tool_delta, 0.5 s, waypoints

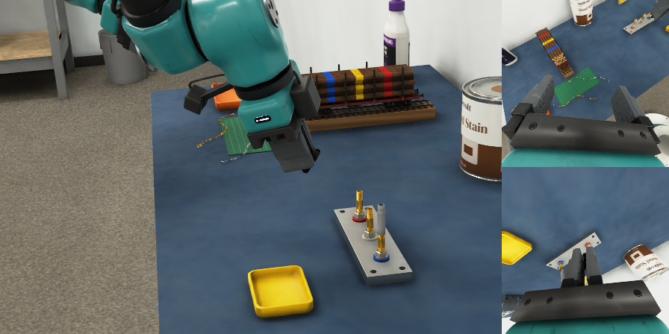R 31 372 911, 31 94 17, 22 -25 94, 8. L -136 298 1251, 81 49 -32, -49 28 -83, 94. Camera 475, -2 39 92, 100 6 0

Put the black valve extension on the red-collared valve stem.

R462509520493474458492
